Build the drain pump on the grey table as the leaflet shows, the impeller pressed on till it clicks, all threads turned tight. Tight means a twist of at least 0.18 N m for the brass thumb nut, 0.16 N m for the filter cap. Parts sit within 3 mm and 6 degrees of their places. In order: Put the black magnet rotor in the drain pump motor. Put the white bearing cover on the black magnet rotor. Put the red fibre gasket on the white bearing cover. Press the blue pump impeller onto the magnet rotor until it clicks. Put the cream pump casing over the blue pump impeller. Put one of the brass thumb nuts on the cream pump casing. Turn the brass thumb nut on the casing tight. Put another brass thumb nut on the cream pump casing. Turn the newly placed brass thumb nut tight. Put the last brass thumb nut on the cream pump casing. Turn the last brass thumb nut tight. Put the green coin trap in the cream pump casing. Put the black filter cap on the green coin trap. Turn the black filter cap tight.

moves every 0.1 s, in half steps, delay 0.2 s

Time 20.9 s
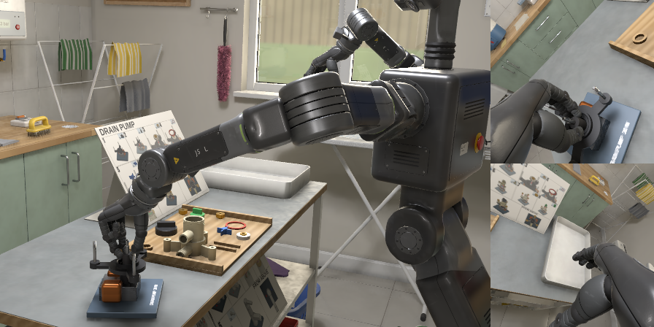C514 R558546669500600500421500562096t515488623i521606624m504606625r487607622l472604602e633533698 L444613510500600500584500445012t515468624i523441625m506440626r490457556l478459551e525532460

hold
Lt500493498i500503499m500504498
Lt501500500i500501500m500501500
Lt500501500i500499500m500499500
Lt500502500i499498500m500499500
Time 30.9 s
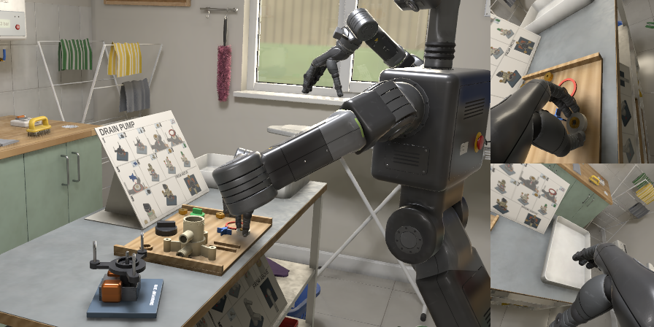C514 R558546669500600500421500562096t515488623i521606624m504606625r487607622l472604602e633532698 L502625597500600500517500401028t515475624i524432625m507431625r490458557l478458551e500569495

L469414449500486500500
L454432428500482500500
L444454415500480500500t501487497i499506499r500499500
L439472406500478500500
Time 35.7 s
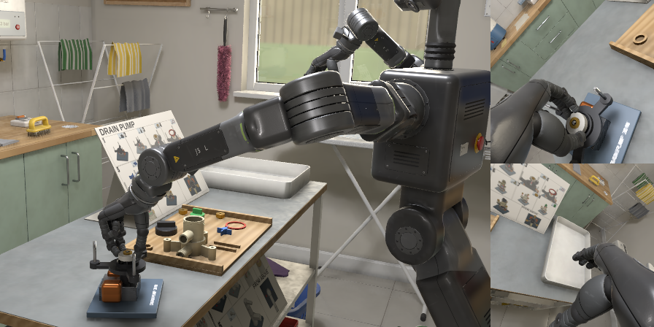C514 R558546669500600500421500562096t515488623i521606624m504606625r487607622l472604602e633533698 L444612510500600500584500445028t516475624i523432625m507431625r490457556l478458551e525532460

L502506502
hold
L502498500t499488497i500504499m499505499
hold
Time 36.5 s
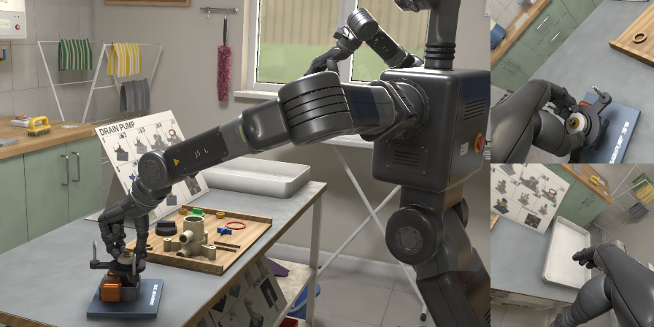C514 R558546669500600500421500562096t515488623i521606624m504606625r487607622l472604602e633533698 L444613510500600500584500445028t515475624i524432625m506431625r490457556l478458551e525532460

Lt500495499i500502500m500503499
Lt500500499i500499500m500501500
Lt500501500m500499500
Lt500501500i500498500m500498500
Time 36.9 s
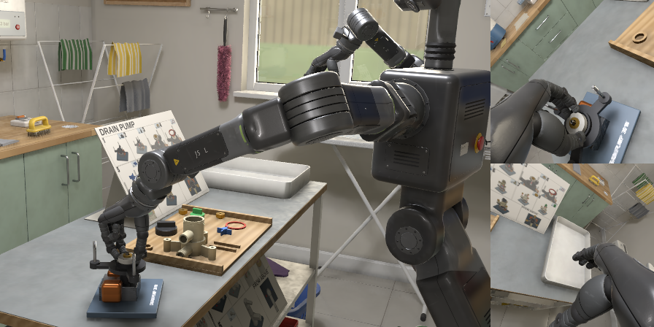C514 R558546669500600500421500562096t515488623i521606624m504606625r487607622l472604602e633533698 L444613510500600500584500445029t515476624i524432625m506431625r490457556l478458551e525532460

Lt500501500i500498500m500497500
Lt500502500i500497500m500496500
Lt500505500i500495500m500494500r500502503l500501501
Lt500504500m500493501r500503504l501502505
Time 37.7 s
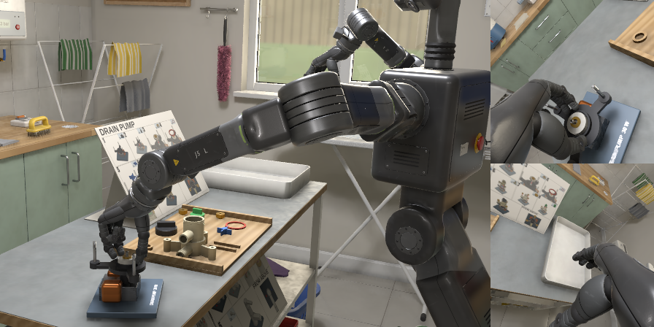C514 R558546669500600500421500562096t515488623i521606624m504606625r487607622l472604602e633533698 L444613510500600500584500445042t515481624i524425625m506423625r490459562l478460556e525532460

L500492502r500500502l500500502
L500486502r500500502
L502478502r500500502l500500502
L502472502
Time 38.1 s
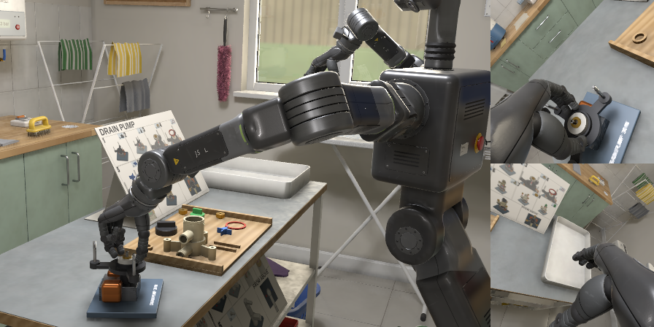C514 R558546669500600500421500562096t515488623i521606624m504606625r487607622l472604602e633533698 L444612510500600500584500445042t515482624i524425625m506424625r490460565l478460558e525531460

L502468502l501500501
L502470502
L502478502
L500488500
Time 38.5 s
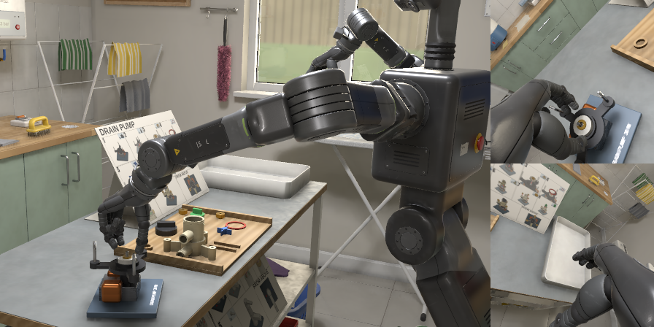C514 R558546669500600500421500562096t515488623i521606624m504606625r487607622l472604602e633533698 L444606510500600500584500445042t515482624i524425625m506424625r490460566l479460559e527530460

hold
hold
L502498502
L502498502500502500500
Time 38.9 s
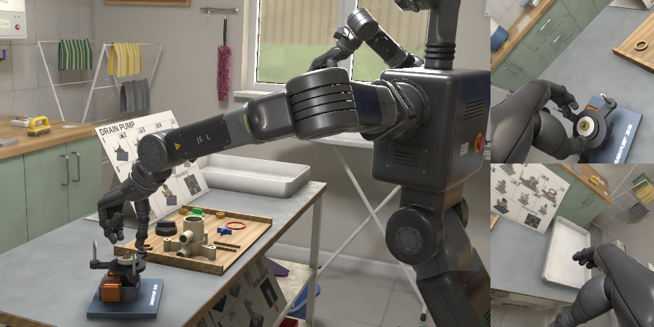C514 R558546669500600500421500562096t515488623i521606624m504606625r487607622l472604602e633533698 L444605510500600500584500445042t515482624i524425625m506424625r490460566l479460559e527530459

L495502503500514500500
L490504502500528500500
L487506504500538500500
L490506502500540502500
L491508503498540502500
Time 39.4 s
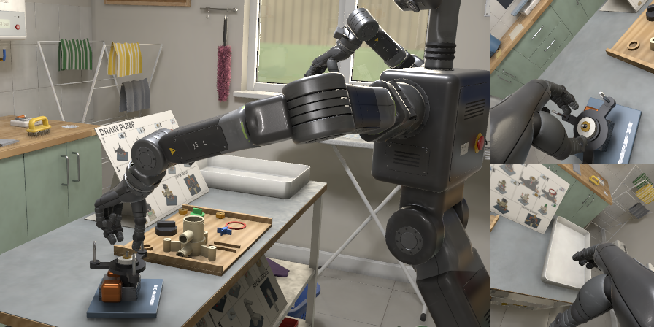C514 R558546669500600500421500562096t515488623i521606624m504606625r487607622l472604602e633533698 L442606510500600500574500433042t515482624i524425625m506424625r490460566l479460559e525533460

L493510503498538500500
L495514503500526500500
L498516502
L502512500
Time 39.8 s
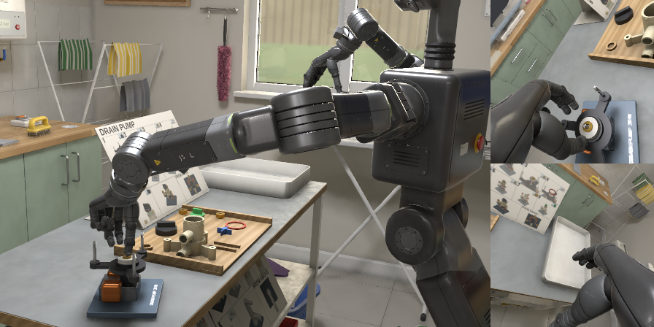C514 R558546669500600500421500562096t515488623i521606624m504606625r487607622l472604602e633533698 L441609510500600500555500417042t515482624i524425625m506424625r490460566l479460559e521537463

hold
hold
hold
L500498502
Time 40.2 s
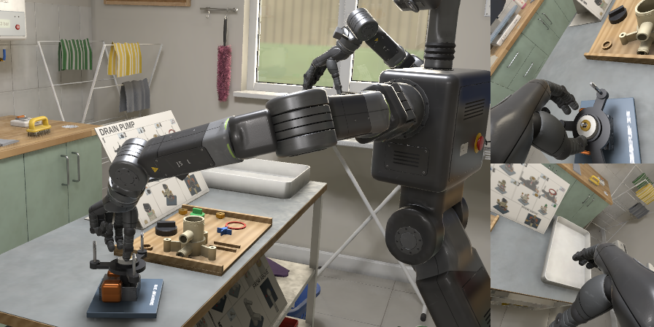C514 R558546669500600500421500562096t515488623i521606624m504606625r487607622l472604602e633533698 L441611510500600500555500416042t515482624i524425625m506424625r490460566l479460559e520538463

L499502504
L501506504
L501506504
L501504506
L501504506
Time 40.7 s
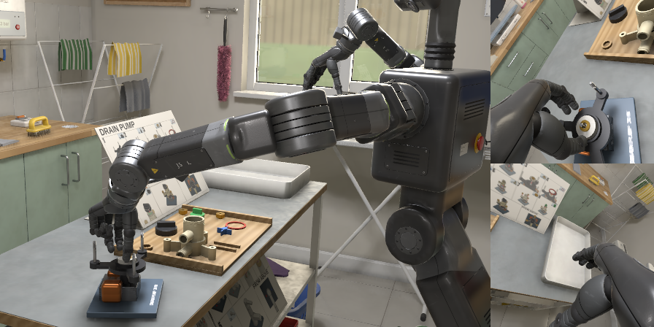C514 R558546669500600500421500562096t515488623i521606624m504606625r487607622l472604602e633533698 L441612510500600500555500416042t515482624i524425625m506424625r490460566l479460559e520538463

L501504504
L502504502
L502502502
hold
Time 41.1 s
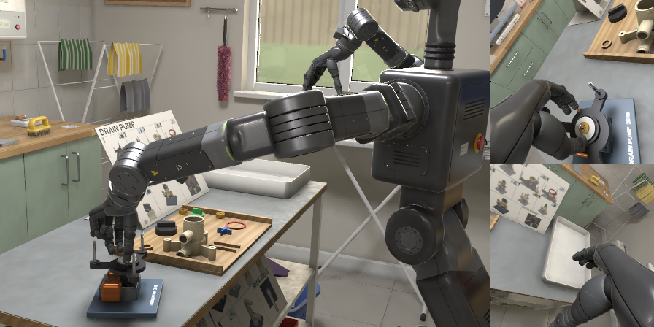C514 R558546669500600500421500562096t515488623i521606624m504606625r487607622l472604602e633533698 L440613511500600500555500416042t515482624i524425625m506424625r490460566l479460559e519538464

hold
L502488502
L502474500t501500500
L500458500
L500452500
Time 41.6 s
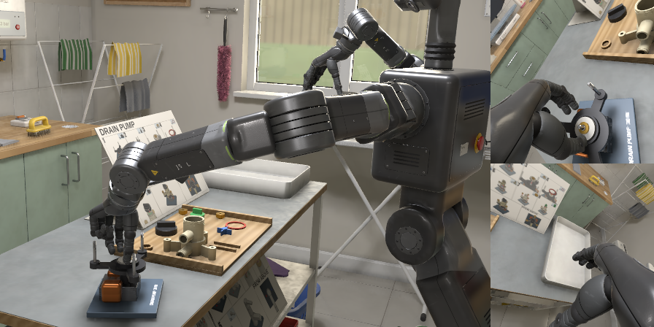C514 R558546669500600500421500562096t515488623i521606624m504606625r487607622l472604602e633533698 L441611511500600500555500416042t515482624i524425625m506424625r490460566l479460559e520538463

L502454502
L502462502
L502478502
hold
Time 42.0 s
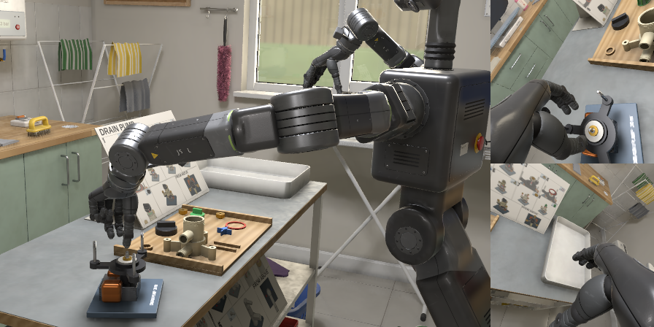C514 R558546669500600500421500562096t515488623i521606624m504606625r487607622l472604602e633533698 L441603511500600500555500416042t515482624i524425625m506424625r490460566l479460559e521536462

hold
Li500499500
Lt500503501i499495502m500505498
Lt500512501i497485502m499518488
Lt500523500i494477500m499530468
Lt500526498i493478497m500525458
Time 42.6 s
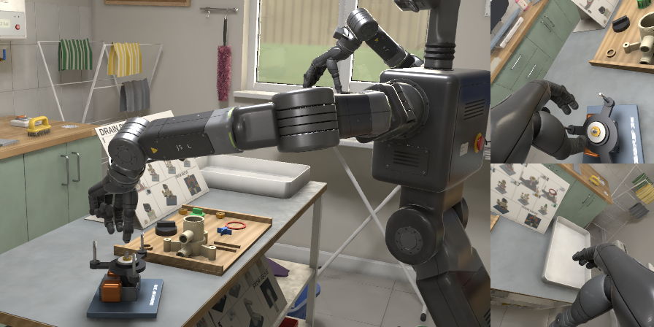C514 R558546669500600500421500562096t515488623i521606624m504606625r487607622l472604602e633533698 L440602511500600500555500416044t515483625i524421626m506428624r490460566l479460559e522536462

Li494484497m501512465
Lt500509498m501502485
Lt500503499m500501494
Lm500500496
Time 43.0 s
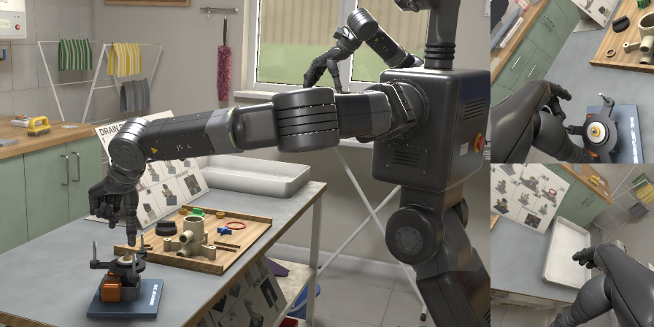C514 R558546669500600500421500562096t515488623i521606624m504606625r487607622l472604602e633533698 L441602511500600500555500416069t515511624i516396624m506456579r490460566l479460559e522536462

hold
L503496505t500492501i500510502
L508496513t500486502i500516502
L514496528t500485499i500517496
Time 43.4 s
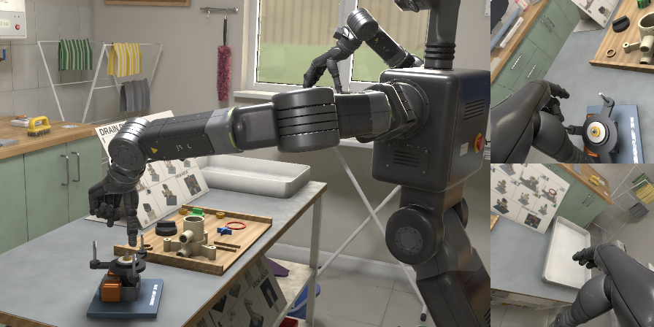C514 R558546669500600500421500562096t515488623i521606624m504606625r487607622l472604602e633533698 L441602511500600500555500416072t515512623i515394624m506456574r490460566l479460559e522536462

L523500546t500488494i500512491
L533506564t500491491i500505493
L543510579t500496494i500502495
L549510592t500498496i500500499
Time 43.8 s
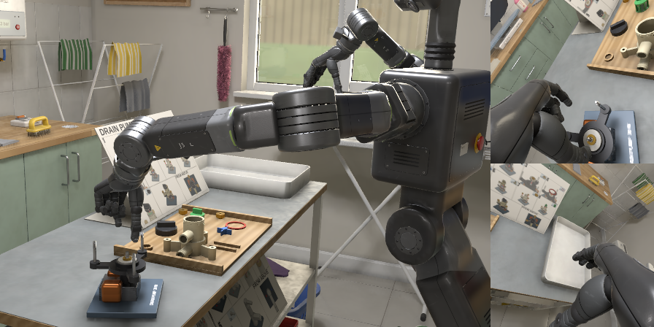C514 R558546669500600500421500562096t515488623i521606624m504606625r487607622l472604602e633533698 L444602518500600500555500416043t515494621i515416619m506456574r490460566l479460559e522536462

L552512599t499500499i500500498
L554512601t499499498i500500499
L553514603t500499499
L553514603500498500500
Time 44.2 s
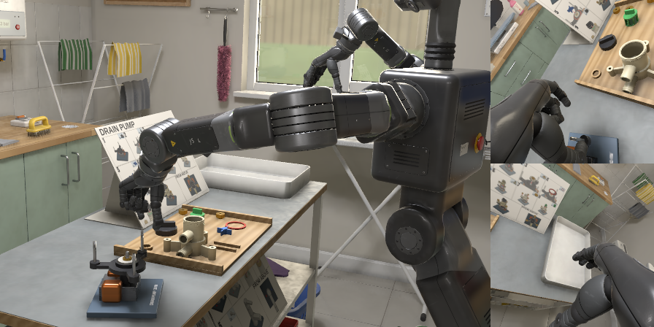C514 R558546669500600500421500562096t515488623i521606624m504606625r487607622l472604602e633533698 L453605536500600500555500416039t515491616i515416616m506456574r490460566l479460559e519537464

L554512601
L555512603
L554512601
L555514603
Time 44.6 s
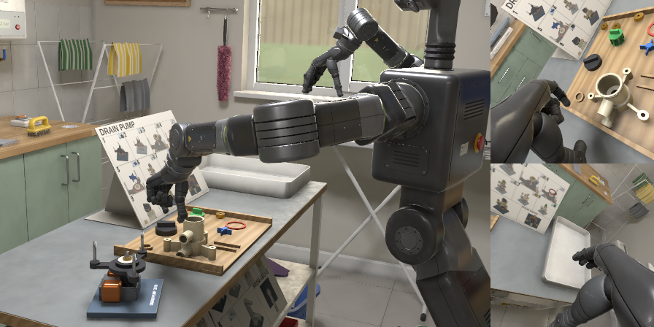C514 R558546669500600500421500562096t515488623i521606624m504606625r487607622l472604602e633533698 L464608556500600500555500417038t515489615i515416615m506456574r490460566l479460559e512545470

L554514601e454548562
L554514601e455550572
L554512601e456546578
L556514601e461554587
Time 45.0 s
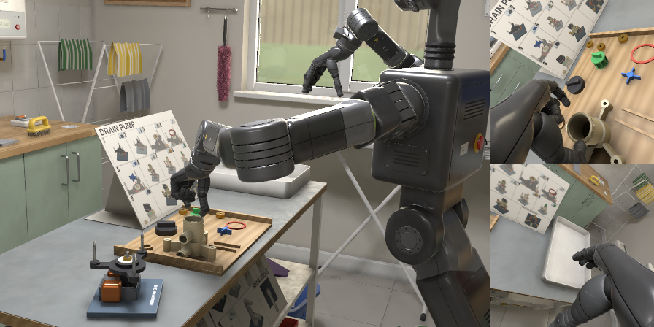C514 R558546669500600500421500562096t515488623i521606624m504606625r487607622l472604602e633533698 L476611579500600500555500417038t515489615i515416615m506456574r490460566l479460559e503555482

L554512599e466552590
L552514597
L549512590
L546512584
